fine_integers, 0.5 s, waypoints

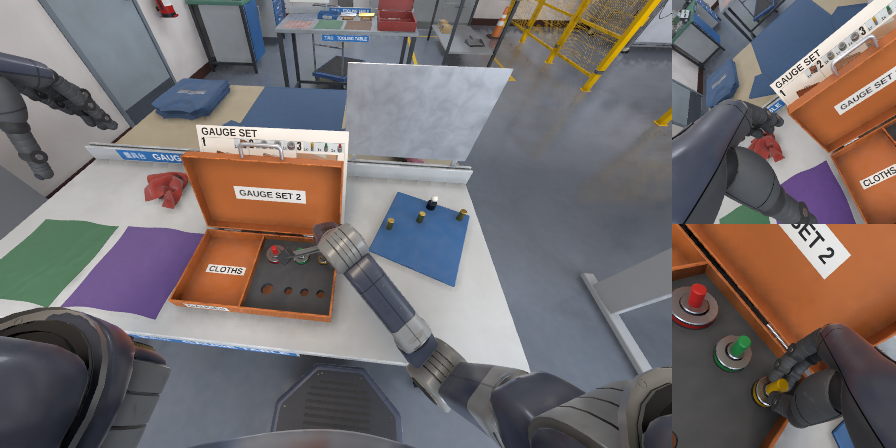R 430 70 59, 3 2 -100, 95 32 3, 6, tips 15 35 124, 24 56 125, 6 55 125, -10 43 56, -22 42 51. L 368 400 413, 0 0 -100, -100 0 0, 96, tips 15 12 123, 21 -106 124, 4 -106 125, -13 -107 122, -28 -104 102. Base. Head 5 52. Camera 107 9 606, 61 5 -79, 9 -100 0
43038,7016,5869,18253,25463,537,612,1516,3464,12409,2447,5639,12543,625,5513,12531,-993,4316,5569,-2186,4200,5056,36780,39954,41327,22193,-22196,2,9600,1506,1205,12307,2108,-10569,12422,400,-10622,12529,-1251,-10688,12155,-2811,-10438,10221,0,0,0,878,9081

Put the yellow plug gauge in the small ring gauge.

43030,7021,5905,18252,25465,539,1747,1510,2723,12444,2482,6427,12585,630,6394,12570,-999,4278,5663,-2116,4121,5123,36772,39954,41328,22203,-22206,2,9600,1506,1205,12307,2108,-10569,12422,400,-10622,12529,-1251,-10688,12155,-2811,-10438,10221,5,1,0,881,9077
